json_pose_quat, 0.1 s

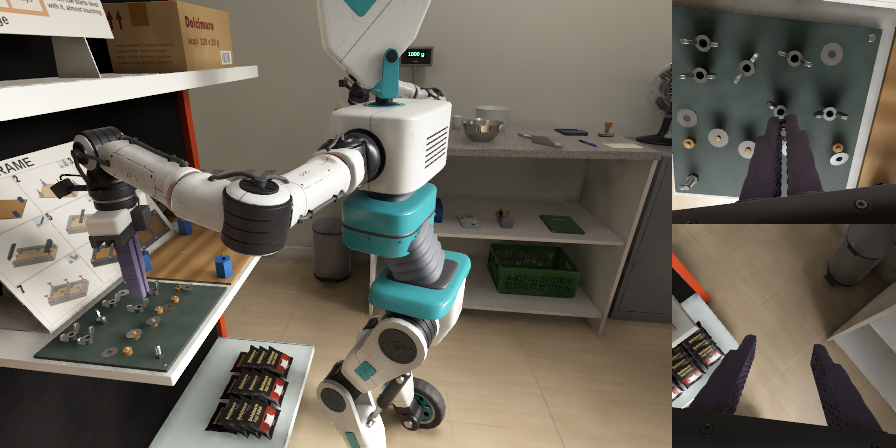R 374 -354 132, 41 -20 -89, -44 -90 0, 58. L 304 556 45, 0 0 -100, 58 -81 0, 6. Base. Camera -311 896 435, 46 -79 -40, -87 -50 -1
{"right": {"position": [0.374, -0.354, 0.132], "rotation": [0.053, 0.947, -0.219, 0.227], "gripper": 0.058}, "left": {"position": [0.304, 0.556, 0.045], "rotation": [0.002, 0.953, 0.304, 0.000], "gripper": 0.006}, "base": [0.000, 0.000, 0.000]}

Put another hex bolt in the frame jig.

{"left": {"position": [0.351, 0.538, 0.053], "rotation": [-0.001, 0.960, 0.282, 0.004], "gripper": 0.000}}
